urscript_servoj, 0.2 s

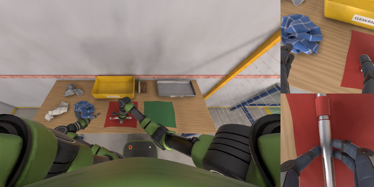R joints -46 14 79 34 -107 46, 364 174 35, 10 25 -96, 99 0 10, 18, tips 0 -19 145, 12 16 146, -12 16 146. L joints 66 -20 124 58 -110 38, 346 410 147, 67 13 -73, 20 -98 0, 126, tips 0 75 145, 12 -74 147, -12 -74 147. Torso joints 740. Base. Head 0 58. Camera 102 2 882, 53 0 -85, 0 -100 0
servoj([-0.7943, 0.2480, 1.3734, 0.6006, -1.8693, 0.8005]) # right
rq_move(219) # right
set_thumb([0.000, -0.019, 0.145]) # right
set_index([0.012, 0.016, 0.146]) # right
set_middle([-0.012, 0.016, 0.146]) # right
servoj([1.1519, -0.3479, 2.1576, 1.0208, -1.9235, 0.6633]) # left
rq_move(0) # left
set_thumb([0.000, 0.075, 0.145]) # left
set_index([0.012, -0.074, 0.147]) # left
set_middle([-0.012, -0.074, 0.147]) # left
set_torso([0.740])
set_base([0.000, 0.000, 0.0000])
set_head([-0.0008, 1.0136])

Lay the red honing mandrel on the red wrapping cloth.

servoj([-0.7941, 0.2480, 1.3621, 0.5990, -1.8593, 0.7932]) # right
rq_move(249) # right
set_thumb([0.000, 0.009, 0.132]) # right
set_index([0.012, -0.008, 0.134]) # right
set_middle([-0.012, -0.006, 0.136]) # right
set_base([0.000, 0.000, -0.0001])
